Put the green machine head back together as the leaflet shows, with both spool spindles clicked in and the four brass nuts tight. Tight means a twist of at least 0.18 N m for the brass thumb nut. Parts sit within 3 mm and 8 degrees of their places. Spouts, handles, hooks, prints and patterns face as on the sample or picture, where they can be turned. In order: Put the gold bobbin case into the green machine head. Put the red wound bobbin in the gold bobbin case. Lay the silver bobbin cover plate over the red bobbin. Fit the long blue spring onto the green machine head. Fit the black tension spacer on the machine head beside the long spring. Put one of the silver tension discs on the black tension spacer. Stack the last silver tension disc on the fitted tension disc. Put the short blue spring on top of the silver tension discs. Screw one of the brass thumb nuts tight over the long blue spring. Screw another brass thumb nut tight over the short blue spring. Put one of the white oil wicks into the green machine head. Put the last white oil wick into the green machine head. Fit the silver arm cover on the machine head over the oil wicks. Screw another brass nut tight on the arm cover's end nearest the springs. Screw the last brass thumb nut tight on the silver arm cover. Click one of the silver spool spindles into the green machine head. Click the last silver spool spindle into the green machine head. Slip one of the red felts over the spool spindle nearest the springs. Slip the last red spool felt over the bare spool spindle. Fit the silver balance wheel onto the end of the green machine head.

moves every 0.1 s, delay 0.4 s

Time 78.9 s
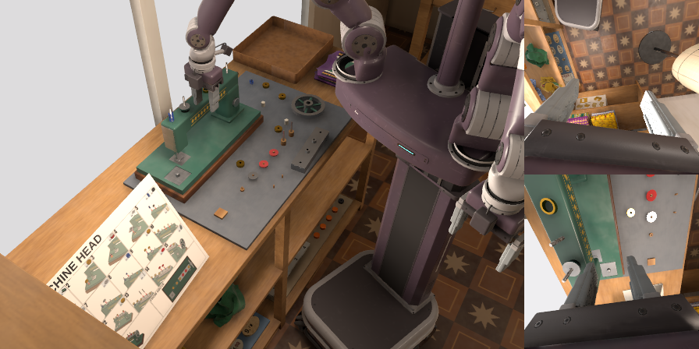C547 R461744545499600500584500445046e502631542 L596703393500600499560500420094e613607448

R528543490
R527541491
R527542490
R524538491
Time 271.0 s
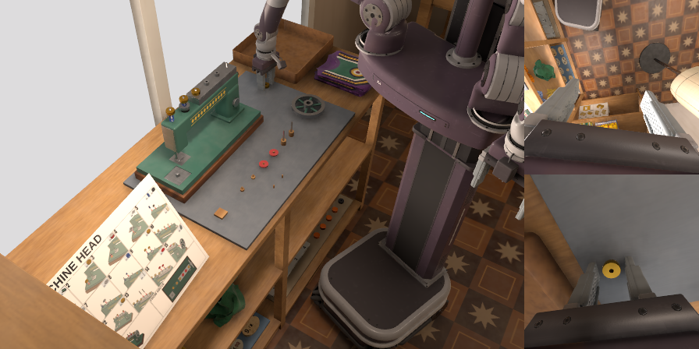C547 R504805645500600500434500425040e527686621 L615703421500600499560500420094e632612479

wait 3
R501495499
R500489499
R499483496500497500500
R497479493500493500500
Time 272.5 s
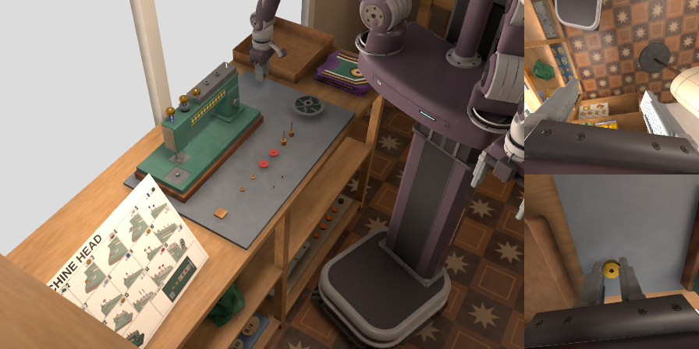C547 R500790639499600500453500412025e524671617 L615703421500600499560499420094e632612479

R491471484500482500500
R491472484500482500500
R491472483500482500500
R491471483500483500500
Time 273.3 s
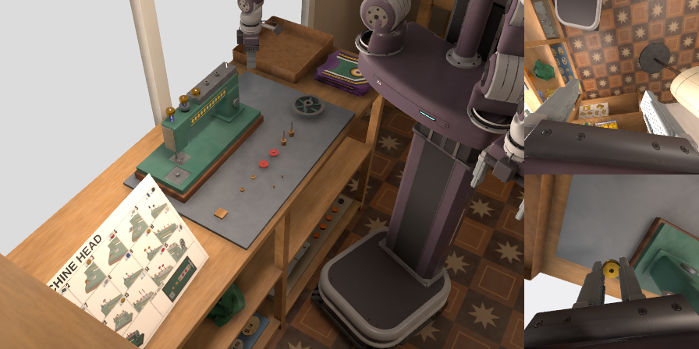C547 R492767626499600500502500400025e523649604 L614703421500600499560499420094e632612479

R491471484500483500500
R491472483500483500500
R490477481500482499500
R488481479500482499500
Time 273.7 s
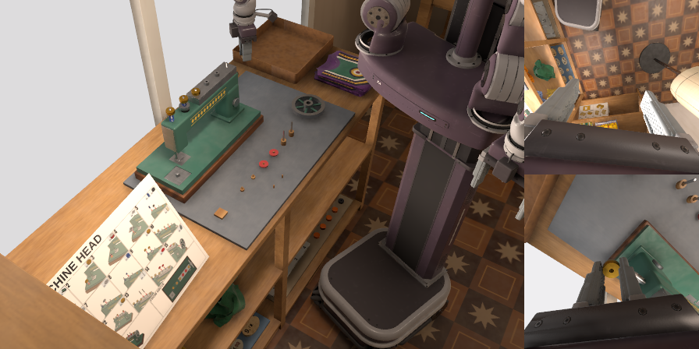C547 R486754618500600501532501405025e524640597 L614703421500600499560499420094e632612479

R486486477500483500500
R485492475500483500500
R485496475499484500500
R487498477499486500500
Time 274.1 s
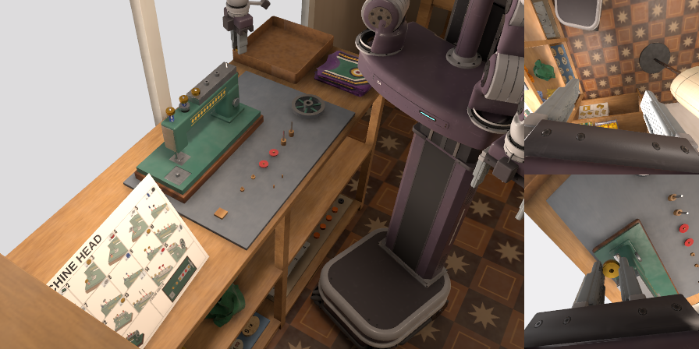C547 R482743611500600501554501416025e525633591 L614703421500600499560499420094e632612479

R490501482500489501500
R494504488500493501500
R498506494500496500500
R500507499
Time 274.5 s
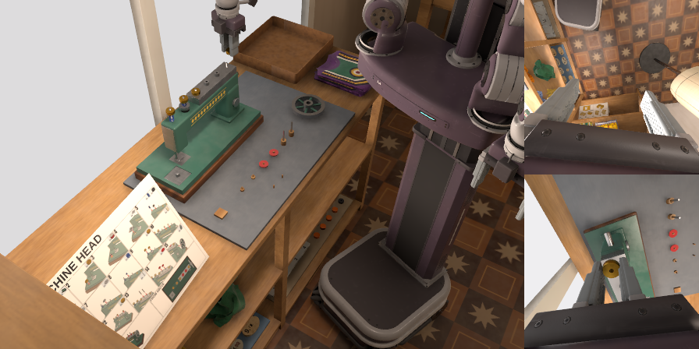C547 R476738601500600501574500433025e523633584 L614703421500600499560500420094e632612479

R501504500
R501501500
hold
hold
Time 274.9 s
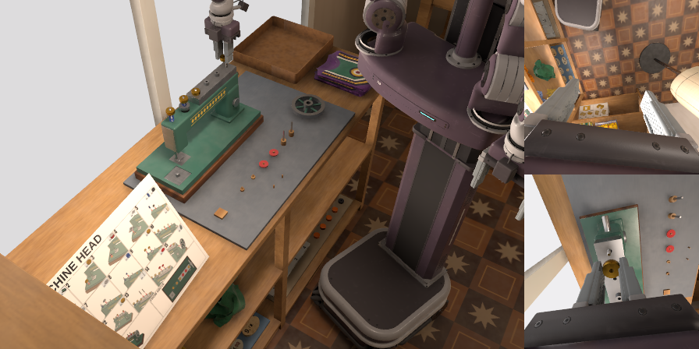C547 R471740594500600501583500445025e520635582 L614703421500600499560500420094e632612479

hold
hold
hold
R502499501
hold
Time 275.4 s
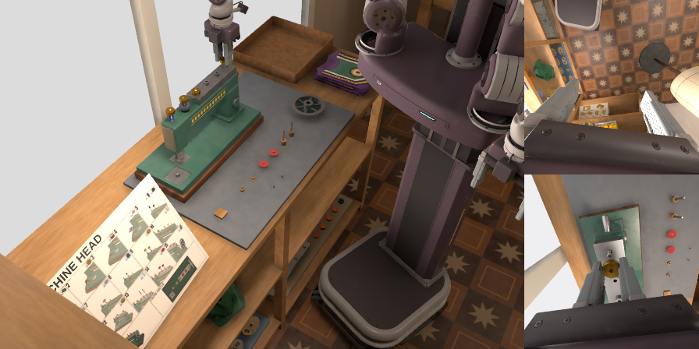C547 R471742594500600501584500445025e520636582 L614703421500600499560500420094e632612479

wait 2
R502499501
R503499502
R503500503
R503501505
R503501505499501500500
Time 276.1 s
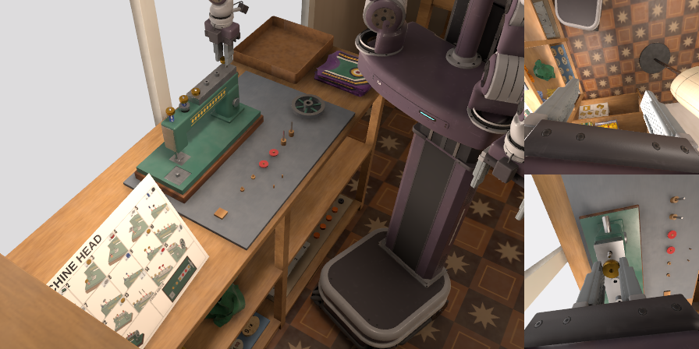C547 R471742595500600501584500445025e520636582 L614703421500600499560500420094e632612479

R503500504
R503500503
R502501501
R502503500
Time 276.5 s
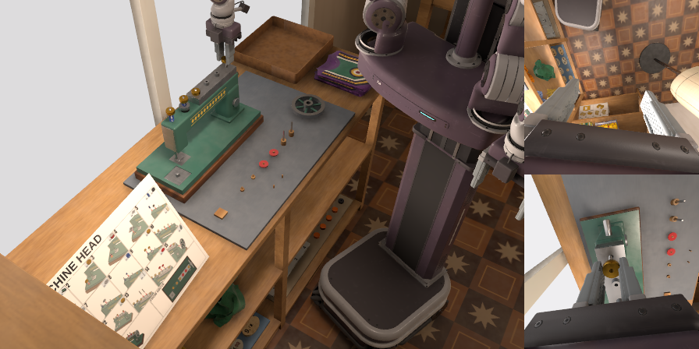C547 R472742596500600500584500445025e520636583 L614703421500600499560500420094e632612479

R501504499
R501504500
R501503500
R501503500
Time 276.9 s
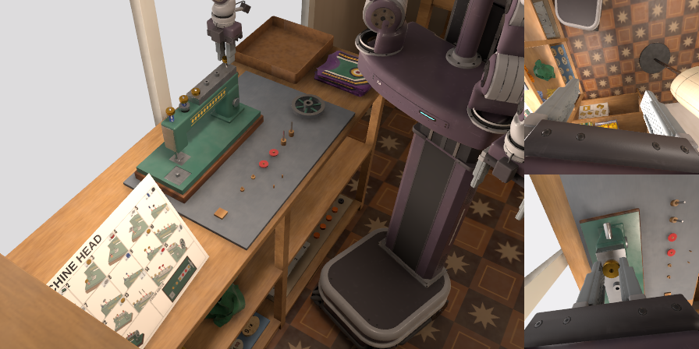C547 R473743597500600500583500444025e520636584 L614703421500600499560500420094e632612479

R501504500
R501504500
R501503499
hold
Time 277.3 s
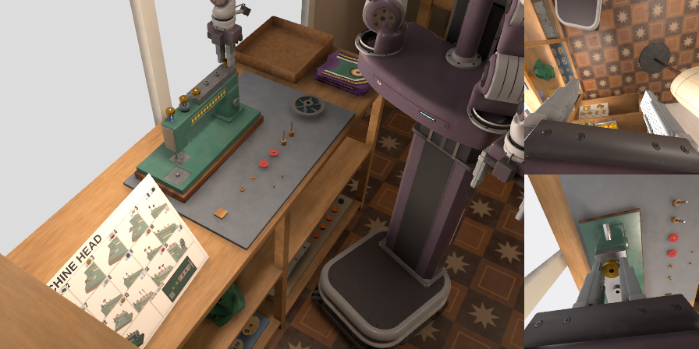C547 R473745597500600500583500444025e519637584 L614703421500600499560500420094e632612479

R502500500
hold
hold
R501499500
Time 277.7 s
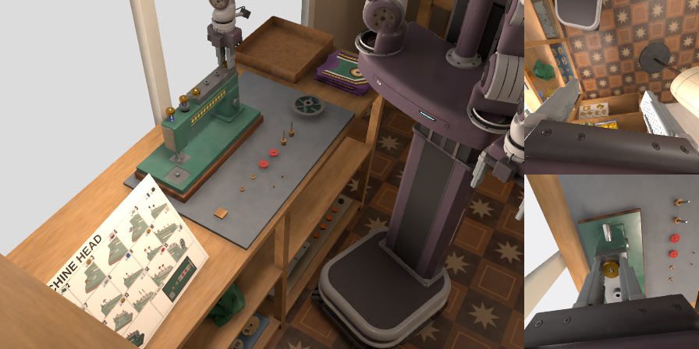C547 R473747597500600500583500444025e518639584 L614703421500600499560500420094e632612479

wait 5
R502499500500512501500
R502499500500534501500
R502500500500550501500
R502500500500554501500
R502500500499554500500
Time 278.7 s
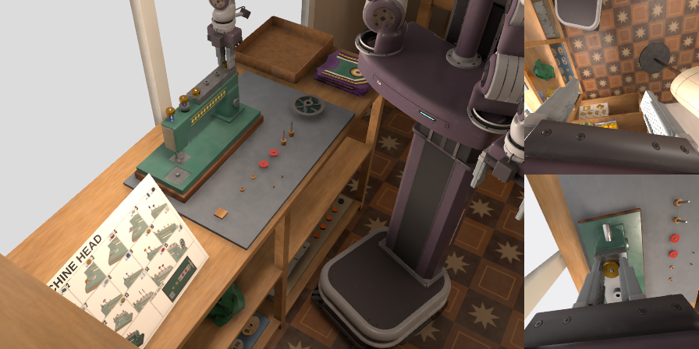C547 R473747597500600500583500444025e518639584 L614703421500600499560500420094e632612479

R502500500499554500500
R502500500499555500500
R502500500499555501500
R502500499499554501500
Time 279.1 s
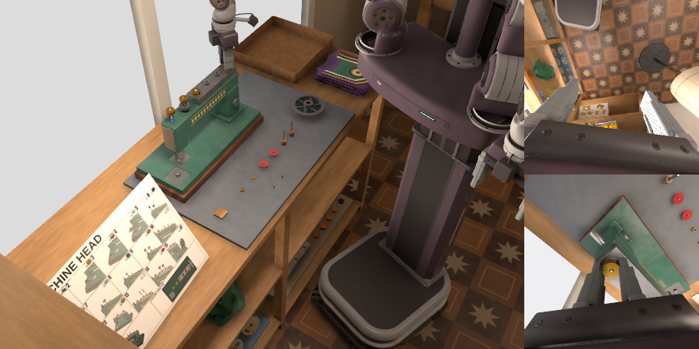C547 R473747597499600500532500405025e519639584 L614703421500600499560500420094e632612479

R502500499499554500500
R502500499499555500500
R502500499499555501500
R501500499499554501500
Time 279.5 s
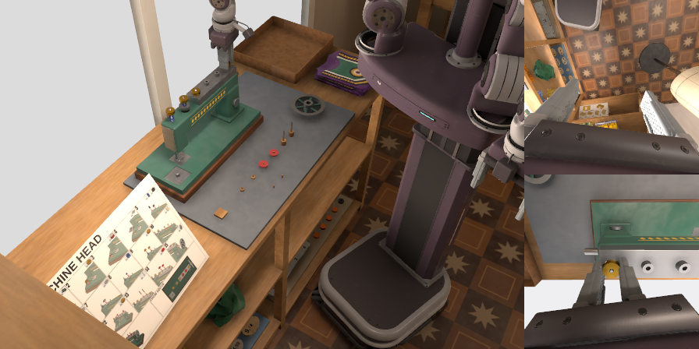C547 R473747597500600500461500408025e519639584 L614703421500600499560500420094e632612479

R501500500499554501500
R501500500499555501500
R501500500499555501500
R501500499499555501500
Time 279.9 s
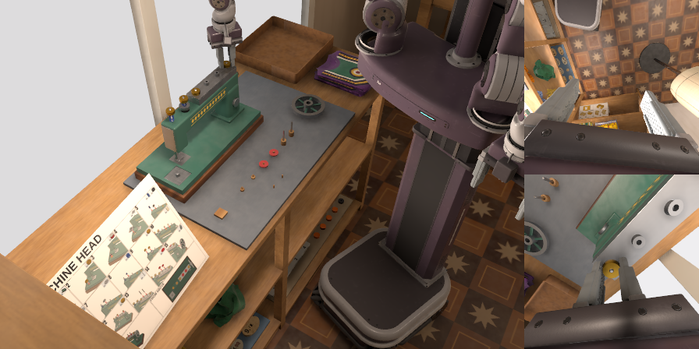C547 R473747597500600501403500477025e519639584 L614703421500600499560500420094e632612479

R501500499500555501500
R501500500500554501500
R501499500500554501500
R501499500500542501500
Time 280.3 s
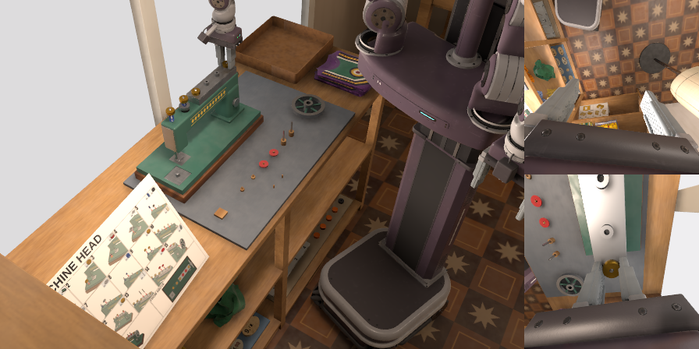C547 R473747597501600500417501556025e518639584 L614703421500600499560500420094e632612479

R501499500500521501500
hold
hold
R501499500500500500510
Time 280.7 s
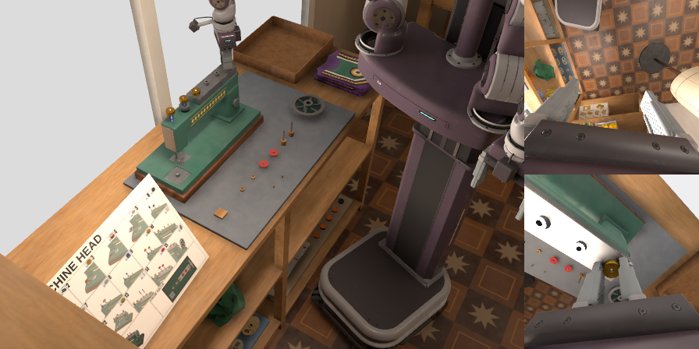C547 R473747597500600500476500597025e519639584 L614703421500600499560500420094e632612479

R501499500500500500508
hold
hold
R501499499500496501500
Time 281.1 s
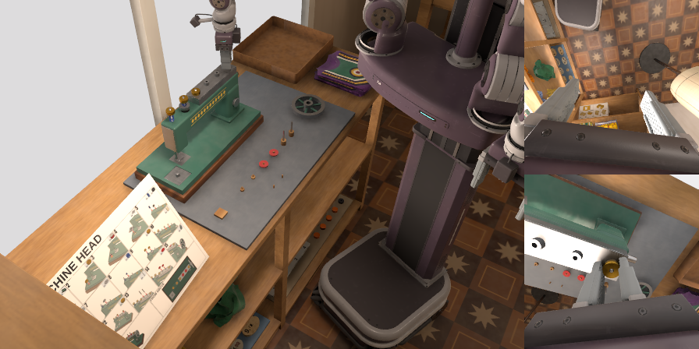C547 R473747597500600500504500600025e519639584 L614703421500600499560500420094e632612479

R501499499500476500500
R502499500501456500500
R501499500501447500500
R501499500500445500500
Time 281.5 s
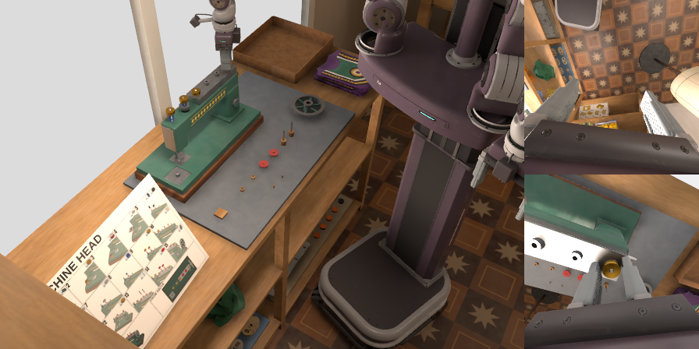C547 R473748597500600500504500600033e519639584 L614703421500600499560500420094e632612479

R501499500500445500500
R502499500501445500500
R502499500501445500500
R501499500500445499500
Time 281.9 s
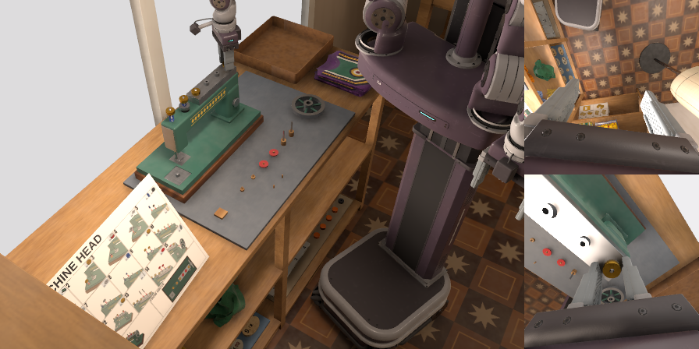C547 R473748597500600500451500587033e519639584 L614703421500600499560500420094e632612479

R501499500500446499500
R501499500501446500500
R501499500501445500500
R501499499501445500500
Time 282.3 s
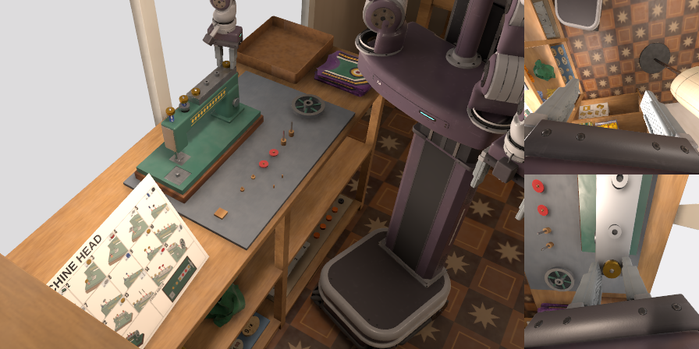C547 R473748597499600500405499531033e519639584 L614703421500600499560500420094e632612479

R501499500500445500500
R502499500500445500500
R501499500501445500500
R501499500501446500500
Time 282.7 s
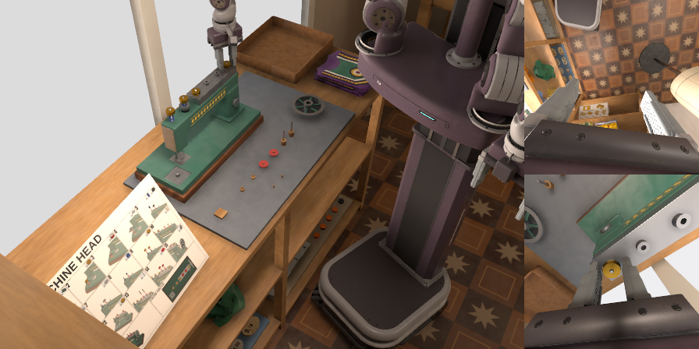C547 R473748597500600500419500442033e519639584 L614703421500600499560500420094e632612479

R501499500501446499500
R501499500501445499500
R501499500501445500500
R501499500500445500500
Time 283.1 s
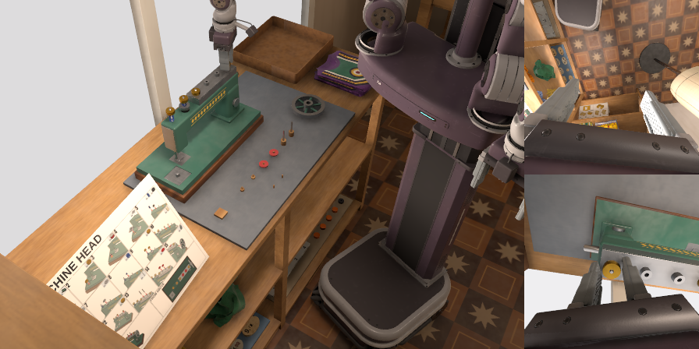C547 R473748597499600500489500401033e519639584 L614703421500600499560500420094e632612479

R501499500500445500500
R501499500501446500500
R502499500501446500500
R502498499500445500500
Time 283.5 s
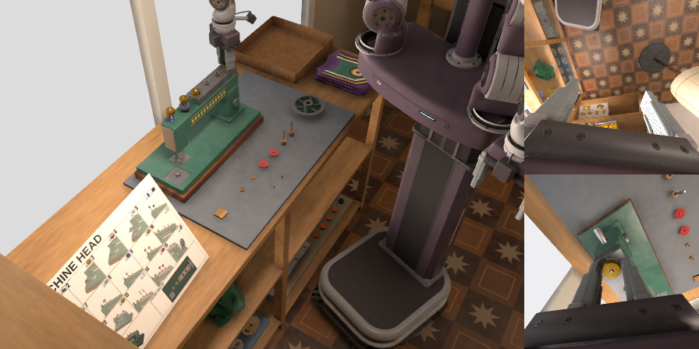C547 R473748597500600500566500425033e519639584 L614703421500600499560500420094e632612479

R501498500500445500500
R501499500501449500500
R501499500501469500500
R501499500500489500500
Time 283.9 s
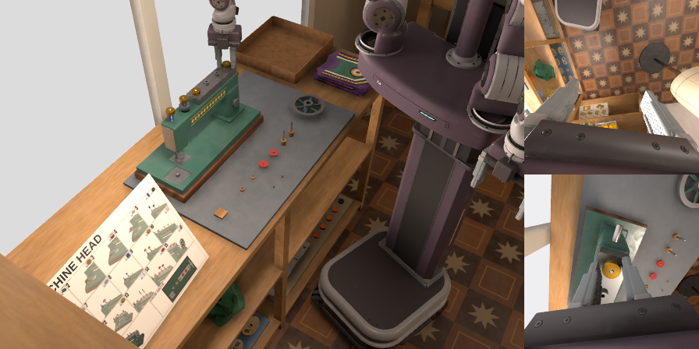C547 R473748597500600500600500499033e519639584 L614703421500600499560500420094e632612479

hold
R501499500500500501477
hold
R501499500500501500500
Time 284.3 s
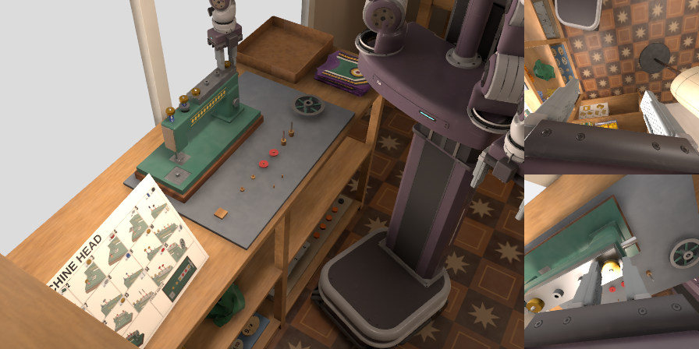C547 R473748597500600500578500563033e519639584 L614703421500600499560500420094e632612479

hold
R501499500500504500493
R501499500500523500500
R501499500499544500500
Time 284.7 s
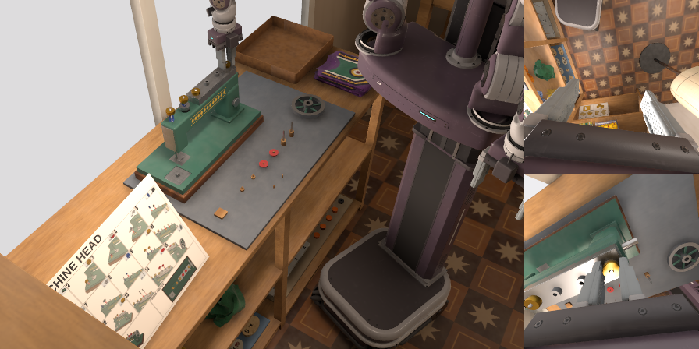C547 R473748597500600500577500564025e519639584 L614703421500600499560500420094e632612479

R501499500499553501500
R501499500500554501500
R501499500500555500500
R501499500499555501500
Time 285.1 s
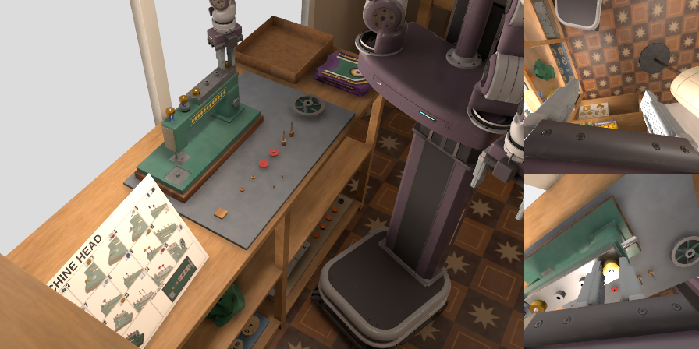C547 R473748597500600500586500551025e519639584 L614703421500600499560500420094e632612479

R501499500499555501500
R501499500499555501500
R501499500500555500500
R501499500499555500500
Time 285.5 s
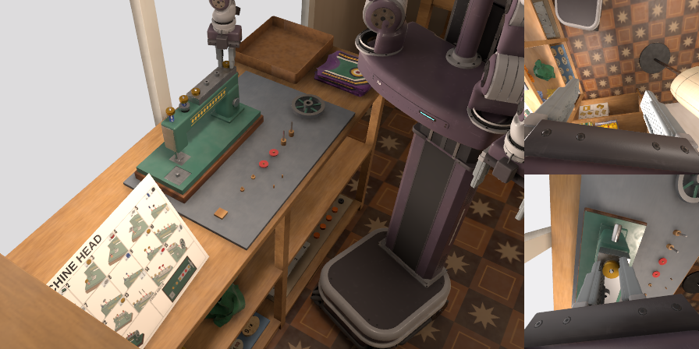C547 R473748597500600500596500472025e519639584 L614703421500600499560500420094e632612479

R501498500499555501500
R501498500499555501500
R501498500499554500500
R501498500499555500500
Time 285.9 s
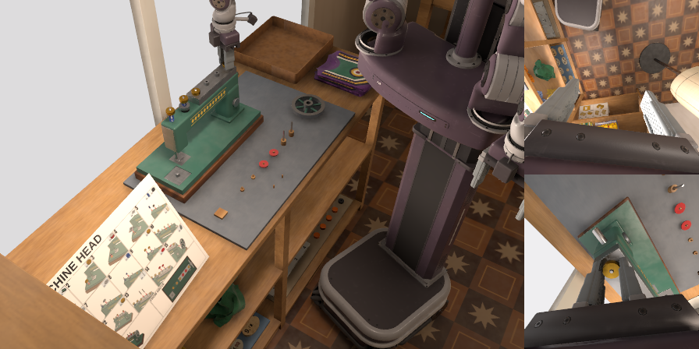C547 R473748597500600500543500410025e519639584 L614703421500600499560500420094e632612479

R501498500499555501500
R501498500499555501500
R501498500499555501500
R501498500500555501500
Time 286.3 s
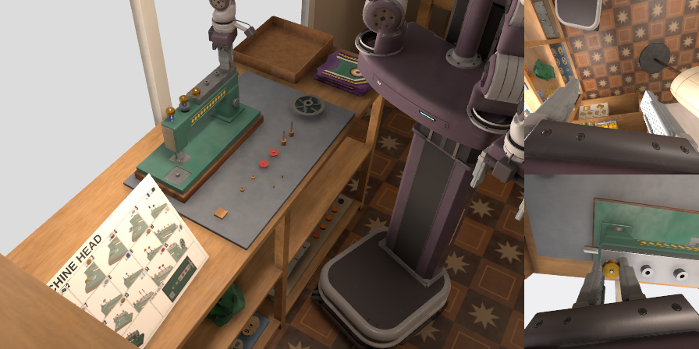C547 R473748597500600500462500407025e519639584 L614703421500600499560500420094e632612479

R501498500500555501500
R501498500499555501500
R501498500499554501500
R501498500500554501500
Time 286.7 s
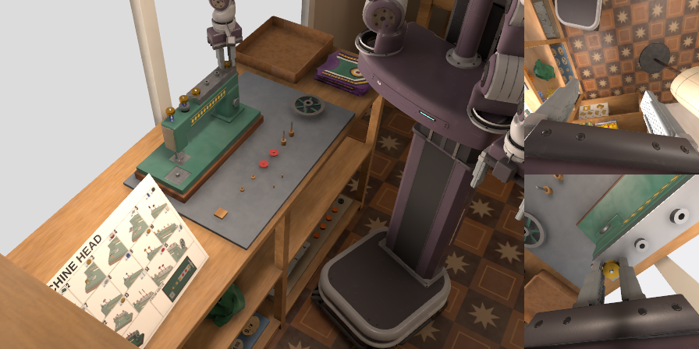C547 R473748597500600500406500466025e519640584 L614703421500600499560500420094e632612479

R501498500500555501500
R501498500500555501500
R501498500500555501500
R501498500500551501500
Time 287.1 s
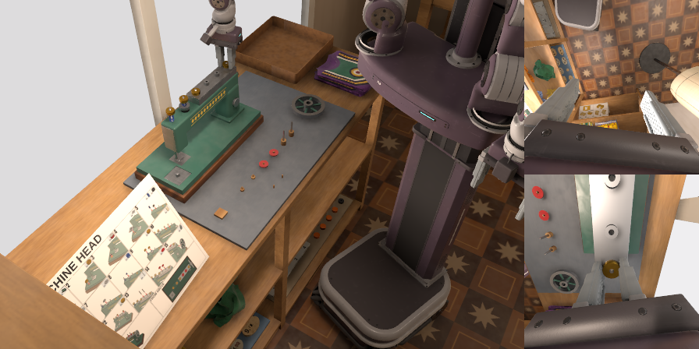C547 R473748597500600499412501547025e519640584 L614703421500600499560500420094e632612479

R501498500500531501500
R501498500500511500500
hold
hold
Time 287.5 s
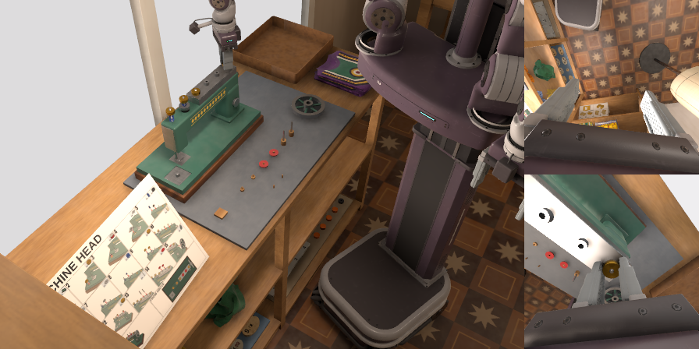C547 R473748597500600500476500597025e519640584 L614703421500600499560500420094e632612479

R501498500500500501510
R501498500500500501508
hold
hold
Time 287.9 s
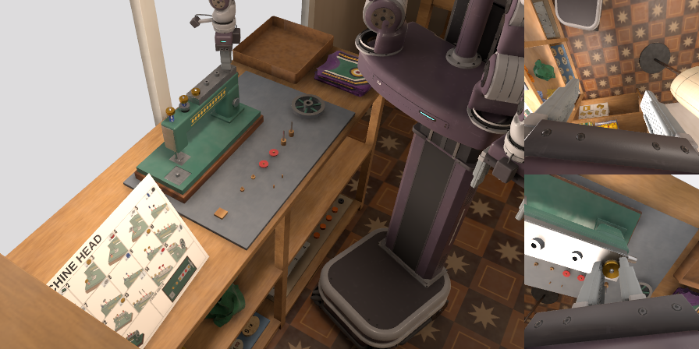C547 R473748597500600500504500600025e519640584 L614703421500600499560500420094e632612479

R502499499500496499500
R502499499500476499500
R501499500500456500500
R501499500501447500500
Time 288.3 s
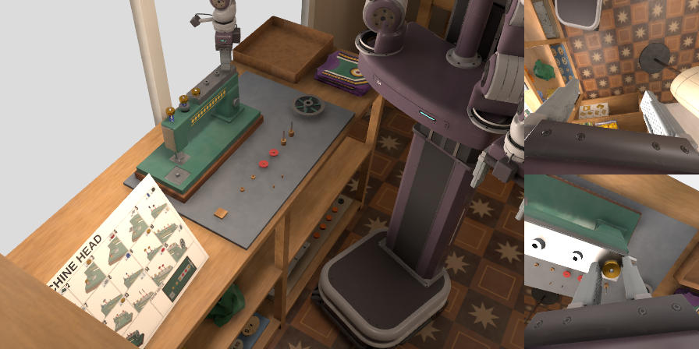C547 R473747597499600500505500600033e519639584 L614703421500600499560500420094e632612479

R502499500501445500500
R502499500500445500500
R501499500500445500500
R501499500501446500500
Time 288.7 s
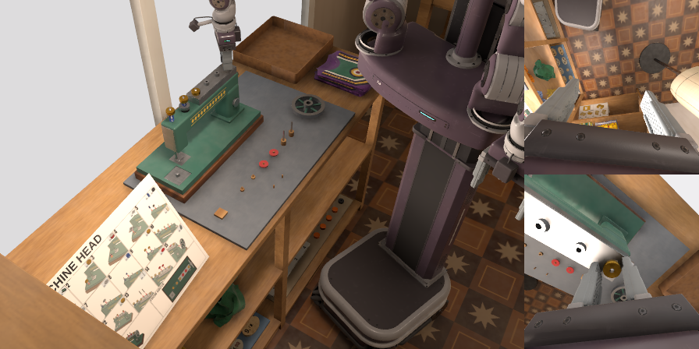C547 R473748597500600499470500595033e519639584 L614703421500600499560500420094e632612479

R501499500501445500500
R501499500500445500500
R501499500500445499500
R501499500501445499500
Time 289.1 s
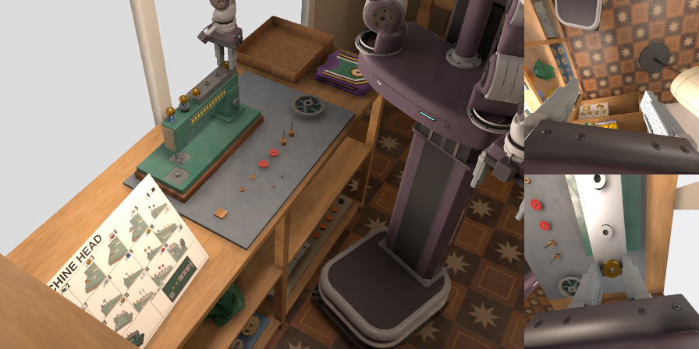C547 R473748597500600500409500541033e519639584 L614703421500600499560500420094e632612479

R501499499501446500500
R502499499500446500500
R502499500500445500500
R501499500501445500500
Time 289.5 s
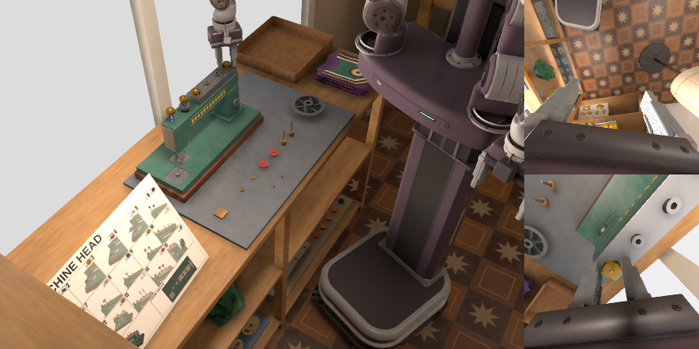C547 R473748597500600500408500460033e519639584 L614703421500600499560500420094e632612479

R501499500501445500500
R501499500501445500500
R501499500501445500500
R501499500501446499500
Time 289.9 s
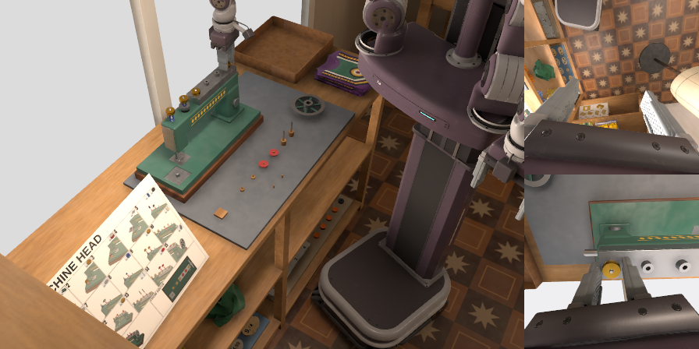C547 R473748597500600500458499409033e519639584 L614703421500600499560500420094e632612479

R501499500501446499500
R501499500500445500500
R502499500500445500500
R502499500501445500500
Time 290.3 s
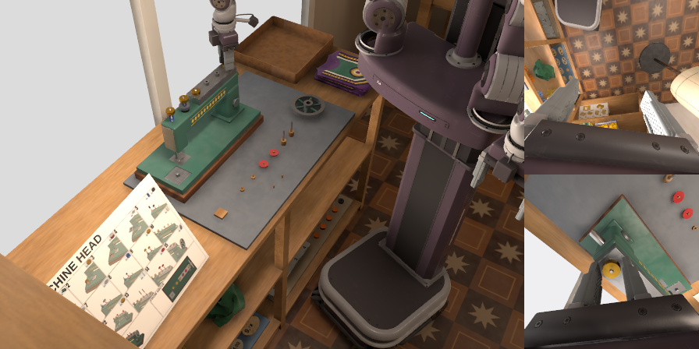C547 R473748597499600500540500408033e519639584 L614703421500600499560500420094e632612479

R501499500501445500500
R501499500500446500500
R501499500500449500500
R501498500500468500500
